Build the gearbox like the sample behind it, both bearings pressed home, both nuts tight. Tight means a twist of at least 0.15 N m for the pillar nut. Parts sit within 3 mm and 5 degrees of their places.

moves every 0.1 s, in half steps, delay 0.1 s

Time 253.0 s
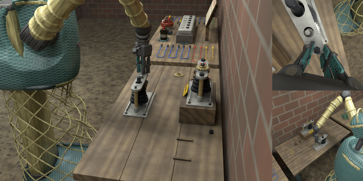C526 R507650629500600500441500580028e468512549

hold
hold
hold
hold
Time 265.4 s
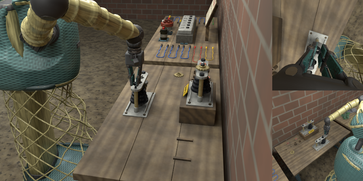C526 R496645583500600500403500523015e430535497

hold
R499504502
R499508502
R502510501
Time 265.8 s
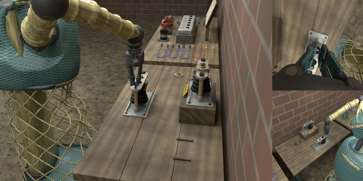C526 R496645583500600500403500523015e431535497

R500510500
R500508500
R499508502
R499508502
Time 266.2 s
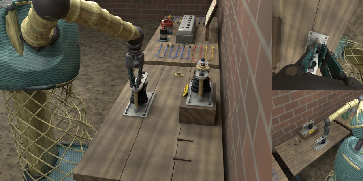C526 R496647583500600500403500523015e432536497

R498506503
R499498502500500500500
hold
hold
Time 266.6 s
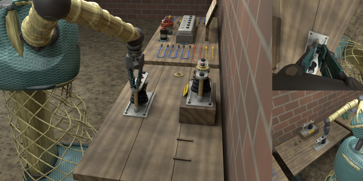C526 R496648583500600500403500523015e432536497

hold
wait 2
R498498503500522500500
R498498503500546500500
R498498503500570500500e500488507
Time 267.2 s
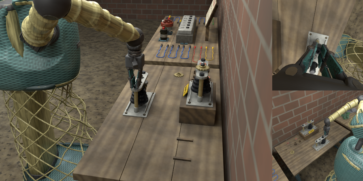C526 R496648583500600500406500534015e432535498

R498498503500590500500
R498498503500600500500e501478513
R499498504500602500500
R499498504500600500500e503474517
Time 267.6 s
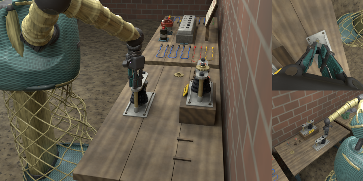C526 R496648583500600500448500586015e432531500

R499498504500600500500
R499498504500600500500e503472520
R499498504499600502500
R499500504499600502500e507470525
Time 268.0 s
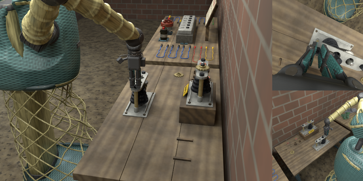C526 R496648583500600500521500598015e433525504

R499500504499600502500
R499500504500600500500e505464531
R498500506500602500500
R498500506500600503500e506462536
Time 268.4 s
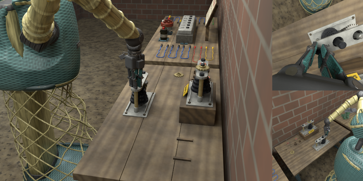C526 R496648583501600500583500555015e434518510

R498500506500600503500e508464537
R498500506499600502500e509460543
R498500506499596502500
R498500506502570501500e508468537
